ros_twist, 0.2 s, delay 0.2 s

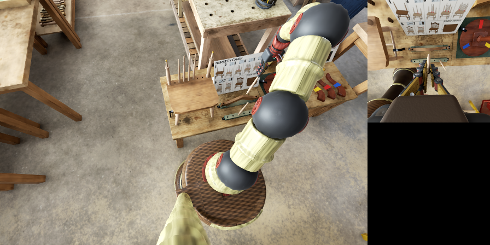R 551 -434 427, 0 0 -100, 0 -100 0, 7. Base. Camera 33 172 1236, 35 -8 -93, -23 -97 0

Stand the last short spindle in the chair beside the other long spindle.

twist: {linear: {x: 0.092, y: 0.200, z: 0.099}, angular: {x: 0.00, y: 0.00, z: 0.00}}
gripper: {position: 0.005}
cmd_vel: {linear: {x: 0.000, y: 0.000}, angular: {z: 0.00}}
